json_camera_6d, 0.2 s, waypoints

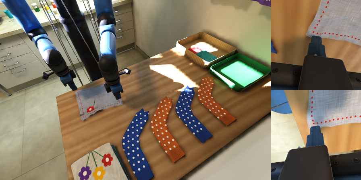R -366 -11 761, 8 63 77, 47 65 -59, 0. L -94 37 693, 8 64 77, -47 -65 59, 0. Base. Camera 601, -8 -63 -77
{"right": {"position": [-0.366, -0.011, 0.761], "rotation": [0.878, -0.411, 0.245, 0.471, 0.655, -0.591], "gripper": 0.000}, "left": {"position": [-0.094, 0.037, 0.693], "rotation": [-0.878, 0.410, -0.248, -0.472, -0.652, 0.593], "gripper": 0.000}, "base": [0.000, 0.000, 0.000]}

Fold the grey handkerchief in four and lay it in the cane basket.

{"right": {"position": [-0.353, -0.003, 0.737], "rotation": [0.878, -0.411, 0.245, 0.471, 0.656, -0.589], "gripper": 0.000}, "left": {"position": [-0.106, 0.015, 0.697], "rotation": [-0.878, 0.411, -0.247, -0.473, -0.654, 0.591], "gripper": 0.000}, "base": [0.000, 0.000, 0.000]}
